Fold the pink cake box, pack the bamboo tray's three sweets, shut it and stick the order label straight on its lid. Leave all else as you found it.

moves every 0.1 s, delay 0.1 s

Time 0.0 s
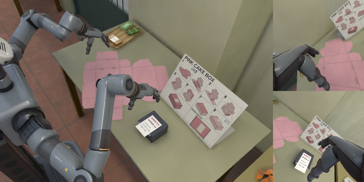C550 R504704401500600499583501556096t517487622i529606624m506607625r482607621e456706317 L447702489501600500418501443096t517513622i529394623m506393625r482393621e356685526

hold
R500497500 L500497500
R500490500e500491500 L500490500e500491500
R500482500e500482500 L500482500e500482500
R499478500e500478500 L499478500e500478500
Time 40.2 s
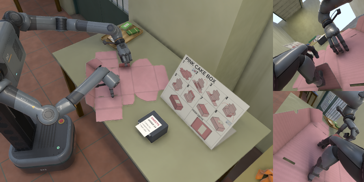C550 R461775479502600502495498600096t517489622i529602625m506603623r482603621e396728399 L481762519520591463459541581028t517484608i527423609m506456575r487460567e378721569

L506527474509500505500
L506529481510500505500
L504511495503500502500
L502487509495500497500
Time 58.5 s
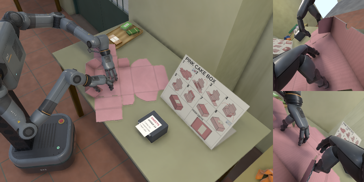C550 R451760468521597508590478538051t517513624i527580625m506580625r484581621e360757397 L453774507504600499462502593095t517509623i529398624m506396624r482397621e371720577

R506504470500486500500
R510504470499483503500 Lm500494501
R511504470498482503500
R509503476499485502500
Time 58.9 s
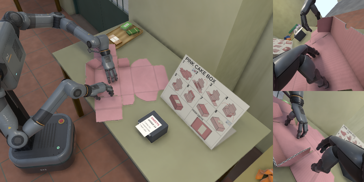C550 R452761453522597514579474556051t517513624i527580625m506580625r484581621e357752382 L453774507504600499462502593095t517509622i529398624m506396624r482397621e371720577

R506502488500492502500
R504502497
hold
hold
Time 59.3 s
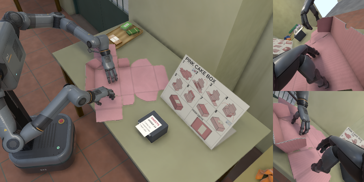C550 R453761447518597516570476567051t517513624i527580625m506580625r484581621e358747375 L454773507504600499462502593095t517509623i529398624m506396624r482397621e371720577

Lm500495501
hold
R505504500
R506505500
R506505500
hold
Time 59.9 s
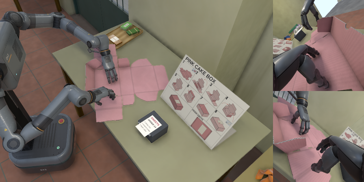C550 R453761447518597516571476567051t517513624i527580625m506580625r484581621e358747376 L454773507504600499462502593095t517509623i529398624m506396624r482397621e371720577

hold
hold
R503503500 Lm500496501
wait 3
Ri500501500m500499500
Rt500494501i501508501m500491497r501494498 Lm500496502
Rt499485501i501516501m500474481r502477489
Rt500478499i502518500m500468463r503462466
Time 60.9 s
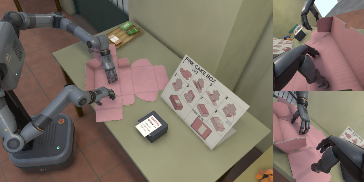C550 R453761447518597516571476567051t517513624i527581625m506579624r484580621e358747376 L454774507504600499462502593095t517509623i529398624m506396624r482397621e371720577

Rt500481497i502517498m500477459r502470457
Rm500490472r500485461 Lm500497501
Rm500499489r500497479
Rm500499495r500500492
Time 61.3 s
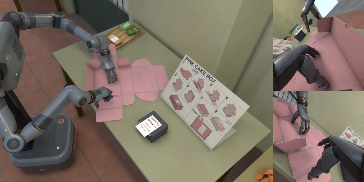C550 R453761447518597516571476567069t517489622i529604624m506544580r487541576e358747376 L454773507504600499462503593095t517509622i529398624m506396625r482397621e371721577

Rr500500497
hold
R510504501500498501500t500512502i499490501
R519506502499493501500t500517500i498485501
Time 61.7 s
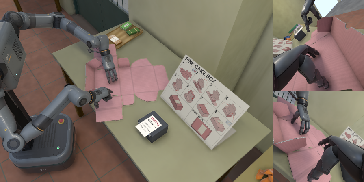C550 R453761447518597516571476567071t517487622i529605624m506544575r487540567e358747376 L454773507504600499462503593095t517509622i529398624m506396624r482397621e371720577

R526507503498489501500t500517496i499486499 Lt500496501
R528507503498488502500t500514489i499488491
R528507504498488502500t500512486i499487484
R527507504499489502500t500508493i499491493 Lm500497502
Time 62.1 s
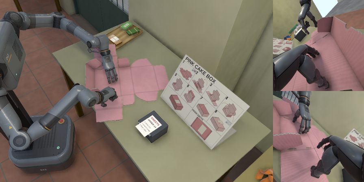C550 R462763448514598516561479577041t517508618i527586622m506543575r487540567e368742377 L454774506504600499462503593096t517509622i529398624m506397624r482397621e371721577

R527507504499489502500t500510499i499491499m500500498r500500498
R527508503498488501500t500501498i500499497m500501500r500501500
R527508503498488501500t501504499i500495497m500500499r500500499
R527507503498489501500t501512497i499489495m500500497r500500497
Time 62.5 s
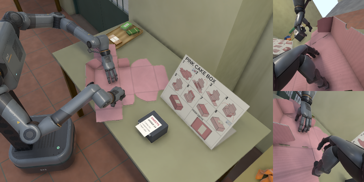C550 R472765450509598515546482587024t517518611i526575613m506544574r487540566e381737382 L454774506504600498462503592096t517510622i529398624m506397625r482397621e371721577

R527507503498489501500t500497500i500503500m500500501r500500501
R527508503498489502500t500494498i501506498 Lm500496502
R525512504498490502500i501508499
R523519506498491501500
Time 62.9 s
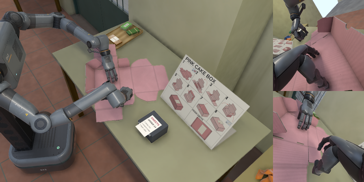C550 R481767451505599514533485593020t518521609i526572610m506544573r487540565e393729392 L454773506504600498462503592096t517510622i529398624m506397625r482397621e371721577

R517525505498494501500 Lm500495501
R509528502
R504523499
R503513499
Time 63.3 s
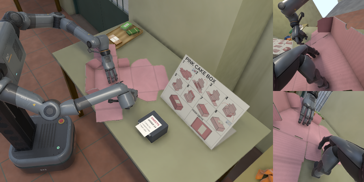C550 R488775453502599512522488597028t518516608i527577609m506544575r487541567e400724404 L454773506504600498462503592096t517510622i529398624m506397625r482397621e371721577

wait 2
Lt501495501
hold
R503504500
R503505501
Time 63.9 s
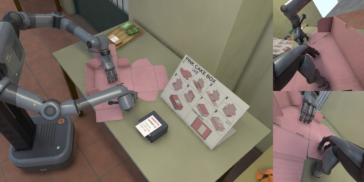C550 R488778453502599512522488597028t518516608i527577609m506544575r487541567e400724404 L454773507504600499462503592096t517509622i529398624m506397625r482397621e371721577

hold
R503506503
R503506507
R502505509t499500500 Lm500496501
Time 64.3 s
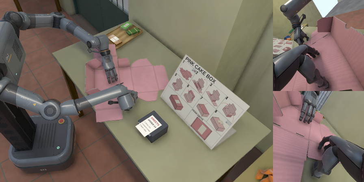C550 R488778453503599512522488597028t518516608i527577609m506544575r487541567e400725405 L454773507504600499462503592095t517509622i529398624m506397625r482397621e371721577

R502505510
R503505508
R503505505
Rt501501500
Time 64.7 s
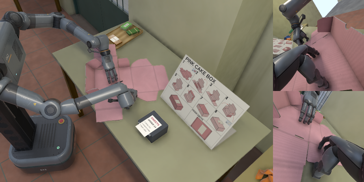C550 R488778456502599511522489597030t516514608i527577609m506544575r487541567e400725406 L454774507504600499462503592096t517509622i529398624m506397624r482397621e371721577

hold
R503506504 L499521501
R504504501500500501500t501502500
R503504504
R503499506501500500500t501502500
R502489508
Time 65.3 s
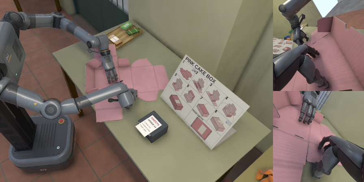C550 R488778456502599510522489597030t516514609i527577609m506544575r487541567e400725406 L454774507504600499462503592095t517509622i529398624m506397624r482397621e371721577

R502481510t502503499
R502479514t502504498
R502481516503500500500
R501484517509500499500t503505497
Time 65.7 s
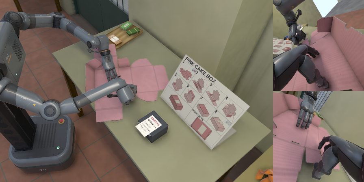C550 R488770458503599511522489597031t516513609i527577609m506544575r487541567e400724404 L454774507504600499462503592095t517509622i529398624m506397624r482397621e371721577

R500487518513500498500 L499521501
R500490517516500498500
R502497510513500498500
R504507496505500500500
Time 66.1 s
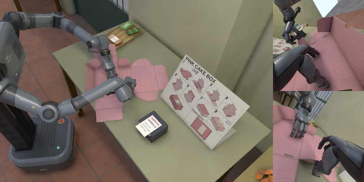C550 R486762466506595529521470593026t518518606i527577609m506544575r487541567e399726403 L454774507504600499462502592095t517509623i529398624m506396624r482397621e371720577

R505514485498501501500t501499500 L499522501m500497501
R506517482495501501500t500498501 Lm500498502
R506518484494500502500
R506520487494500502500t499498501 L499522501
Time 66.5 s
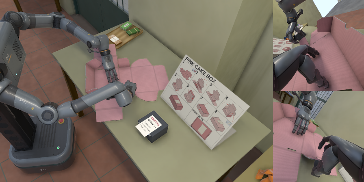C550 R487766460506596527521473594027t519517607i527577609m506544575r487541567e398727401 L454774507504600499462502592095t517509623i529398624m506396624r482397621e371720577

R505522489494500502500
R505523491494500502500
R505518494495500502500 Lm500498502
R504511497497500501500
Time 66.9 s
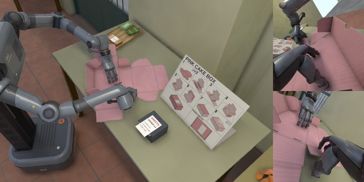C550 R488773455504598519522481596028t518516608i527577609m506544575r487541567e399726403 L454773507504600499462503592095t517509622i529398624m506396624r482397621e371721577

hold
R503503500
hold
L499522501
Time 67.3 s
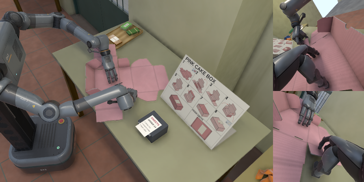C550 R488775454504599516522483596028t518516608i527577609m506544575r487541567e399726403 L454773507504600499462503592095t517509622i529398624m506397625r482397621e371721577

R504504500
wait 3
R503504510
R502504519501499501500 L499522502
R502499520504499500500
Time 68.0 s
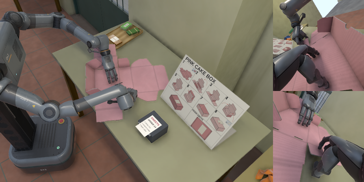C550 R488775455504599516522483596028t518516608i527577609m506544575r487541567e399726404 L454773507504600499462503593095t517509622i529398624m506397625r482397621e371721577

R502492517508500498500
R502485514512500497500
R501481515514500497500t499500500 Lm500498501
R501482521513500498500
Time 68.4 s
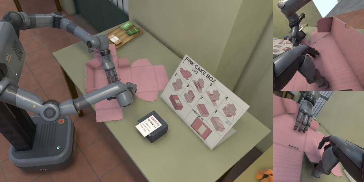C550 R487770464506596527521472594028t518516608i527577609m506544575r487541567e398728405 L454773507504600499462503593095t517509622i529398624m506397625r482397621e371721577

R500486526509500499500
R499493531
R499502533e502500510 Lt500495501
R500512533497500502500
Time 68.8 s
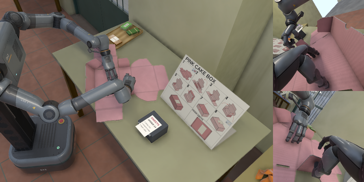C550 R486763475509591540520459589029t517515608i527577609m506544575r487541567e397731407 L454774507504600499462502593095t517509622i529398624m506396624r482397621e371720577

R500520530493500502500
R501528526490500502500
R502529520489500503500t501500500
R503510505497500501500 Lm500499502
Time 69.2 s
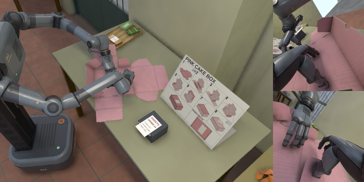C550 R484770488507595532520468592028t517516608i527577609m506544575r487541567e399729415 L454774507504600499462502592095t517509622i529398624m506396624r482397621e371720577

R504488491506501499500
R505481481509501498500 L499522501
R506483479508500499500
R507488477506500499500
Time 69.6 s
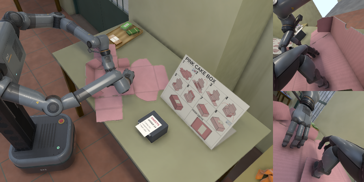C550 R484767486508594534521465591028t518516608i527577609m506544575r487541567e398730413 L454774507504600499462502592095t517509622i529398624m506396624r482397621e371720577

R507491475504500500500 Lm500499502
R506496474
R506497473500499501500
R502488471494498502500
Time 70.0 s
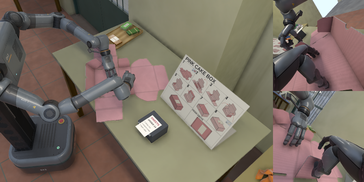C550 R485761476509591540520459589028t518516608i527577609m506544575r487541567e397730406 L454774507504600499462503592095t517509622i529398624m506397624r482397621e371721577

R498479472489497503500
R498485483491497502500
Lt499495500
R504504500
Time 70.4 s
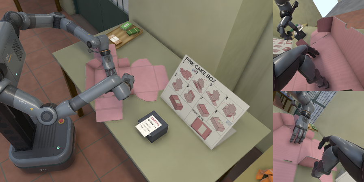C550 R484754465506595530518469593028t518516608i527577609m506544575r487541567e398726400 L454774507504600499462503592096t517509622i529398624m506397624r482397621e371721577

hold
Lt500495501
Lt500494502m500500503
hold
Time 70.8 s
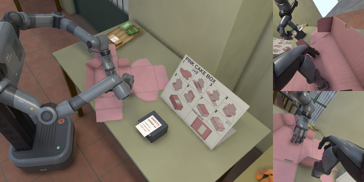C550 R484754465506595530517470594028t518516608i527577609m506544575r487541567e398726400 L454773507504600499462503592096t517510622i529398624m506397624r482397621e371720577

hold
L499522502
Lt500494501m500498502
hold
Lm500498501
R503505495500501501500
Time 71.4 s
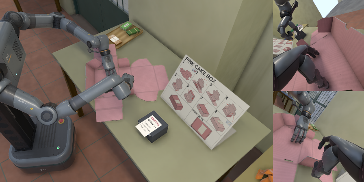C550 R484754465506595530517470594028t518516608i527577609m506544575r487541567e398726400 L454773506504600498462503592096t517510622i529398624m506397625r482397621e371721577

R498512477498502502500
R493519459495502502500
R491521452494502502500
R491521452494502502500e482504471
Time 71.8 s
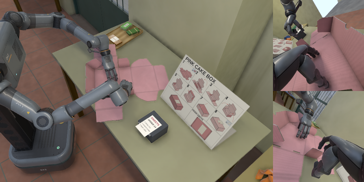C550 R481758452505597525520474595028t518516608i527577609m506544575r487541567e394728394 L454773507504600499462503592095t517509622i529398624m506396624r482397621e371720577

R491520453495502502500e482502472
R492522455494502502500
R494528462493500502500
R496533472493498502500
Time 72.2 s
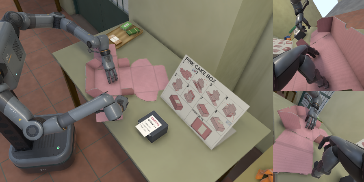C550 R475766432504599516524483596028t518516608i527577609m506544575r487541567e387730382 L454773507504600499462503592095t517509622i529398624m506397624r482397621e371721577

R500532485496498502500
R503527497 L499522502
R504516502
R503507501
